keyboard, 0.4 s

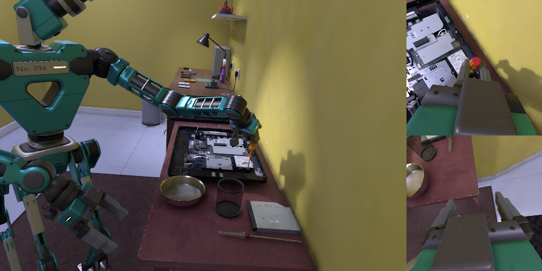R -169 464 504, 74 67 6, 3 6 -100, 94. L 221 385 945, 47 70 53, 75 0 -66, 24. Camera 549, 3 38 92, 100 -8 0

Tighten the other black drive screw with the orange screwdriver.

L> d1 f1 s2 x24
